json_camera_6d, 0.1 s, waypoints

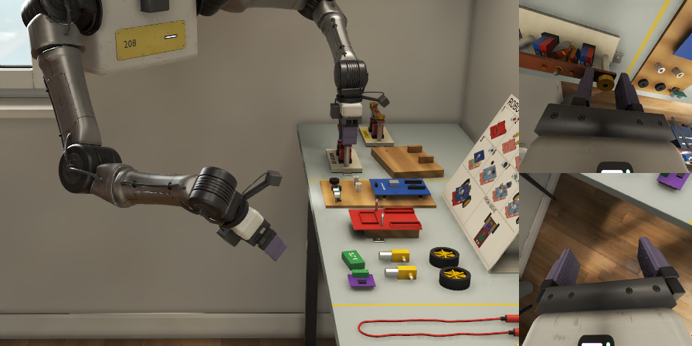R 3 131 1524, 50 55 67, 61 32 -72, 94. L 239 -96 2102, 0 94 35, 9 34 -93, 36. Base. Camera 1557, 0 -94 -35
{"right": {"position": [0.003, 0.131, 1.524], "rotation": [0.614, -0.771, 0.169, 0.608, 0.325, -0.725], "gripper": 0.094}, "left": {"position": [0.239, -0.096, 2.102], "rotation": [0.996, -0.031, 0.083, 0.088, 0.345, -0.934], "gripper": 0.036}, "base": [0.000, 0.000, 0.000]}

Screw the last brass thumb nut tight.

{"right": {"position": [0.003, 0.131, 1.524], "rotation": [0.614, -0.771, 0.169, 0.608, 0.325, -0.725], "gripper": 0.094}, "left": {"position": [0.238, -0.097, 2.102], "rotation": [0.852, -0.183, 0.491, 0.523, 0.296, -0.799], "gripper": 0.036}, "base": [0.000, 0.000, -0.001]}
